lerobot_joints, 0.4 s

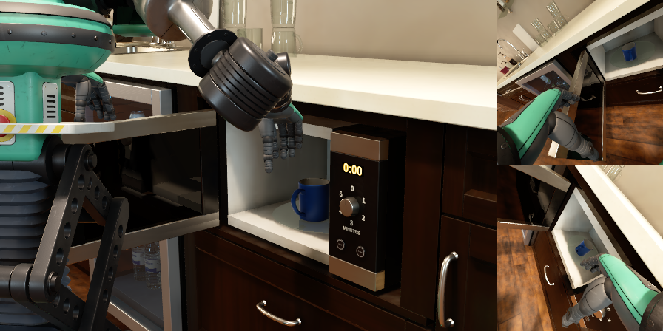R joints -47 32 37 139 41 -55 10, 308 -386 236, 2 -1 -100, 100 -8 2, 96, tips 15 -12 123, 21 106 124, 4 106 125, -13 107 122, -28 104 102. L joints 8 12 -45 140 -12 -93 29, 349 -3 305, 8 -7 -99, -96 26 -9, 96, tips 15 12 123, 21 -106 124, 4 -106 125, -13 -107 122, -28 -104 102. Torso joints 215. Camera -982 -502 536, 96 13 -23, 12 -99 -2
{"right_j1.pos": -47.2, "right_j2.pos": 31.7, "right_j3.pos": 37.1, "right_j4.pos": 139.1, "right_j5.pos": 40.8, "right_j6.pos": -54.6, "right_j7.pos": 9.9, "right_grip.pos": 100, "right_thumb_x.pos": 14.9, "right_thumb_y.pos": -12.0, "right_thumb_z.pos": 123.1, "right_index_x.pos": 21.1, "right_index_y.pos": 105.6, "right_index_z.pos": 124.2, "right_middle_x.pos": 4.0, "right_middle_y.pos": 106.3, "right_middle_z.pos": 125.3, "right_ring_x.pos": -12.5, "right_ring_y.pos": 106.7, "right_ring_z.pos": 121.6, "right_little_x.pos": -28.1, "right_little_y.pos": 104.4, "right_little_z.pos": 102.2, "left_j1.pos": 7.5, "left_j2.pos": 12.1, "left_j3.pos": -45.0, "left_j4.pos": 140.4, "left_j5.pos": -12.4, "left_j6.pos": -92.7, "left_j7.pos": 29.3, "left_grip.pos": 100, "left_thumb_x.pos": 15.1, "left_thumb_y.pos": 12.0, "left_thumb_z.pos": 123.1, "left_index_x.pos": 21.1, "left_index_y.pos": -105.7, "left_index_z.pos": 124.2, "left_middle_x.pos": 4.0, "left_middle_y.pos": -106.2, "left_middle_z.pos": 125.3, "left_ring_x.pos": -12.5, "left_ring_y.pos": -106.9, "left_ring_z.pos": 121.5, "left_little_x.pos": -28.1, "left_little_y.pos": -104.4, "left_little_z.pos": 102.2, "t1.pos": 214.6}

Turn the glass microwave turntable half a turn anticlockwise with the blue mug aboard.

{"right_j1.pos": -35.6, "right_j2.pos": 31.0, "right_j3.pos": 23.1, "right_j4.pos": 137.5, "right_j5.pos": 23.8, "right_j6.pos": -58.9, "right_j7.pos": 21.7, "right_grip.pos": 100, "right_thumb_x.pos": 14.9, "right_thumb_y.pos": -12.0, "right_thumb_z.pos": 123.1, "right_index_x.pos": 21.1, "right_index_y.pos": 105.6, "right_index_z.pos": 124.3, "right_middle_x.pos": 3.9, "right_middle_y.pos": 106.3, "right_middle_z.pos": 125.3, "right_ring_x.pos": -12.6, "right_ring_y.pos": 106.7, "right_ring_z.pos": 121.6, "right_little_x.pos": -28.2, "right_little_y.pos": 104.3, "right_little_z.pos": 102.2, "left_j1.pos": 11.2, "left_j2.pos": 19.8, "left_j3.pos": -30.7, "left_j4.pos": 141.4, "left_j5.pos": 13.9, "left_j6.pos": -82.3, "left_j7.pos": 16.3, "left_grip.pos": 100, "left_thumb_x.pos": 15.1, "left_thumb_y.pos": 12.0, "left_thumb_z.pos": 123.1, "left_index_x.pos": 21.1, "left_index_y.pos": -105.6, "left_index_z.pos": 124.2, "left_middle_x.pos": 4.0, "left_middle_y.pos": -106.2, "left_middle_z.pos": 125.3, "left_ring_x.pos": -12.6, "left_ring_y.pos": -106.9, "left_ring_z.pos": 121.5, "left_little_x.pos": -28.2, "left_little_y.pos": -104.4, "left_little_z.pos": 102.2, "t1.pos": 214.1}
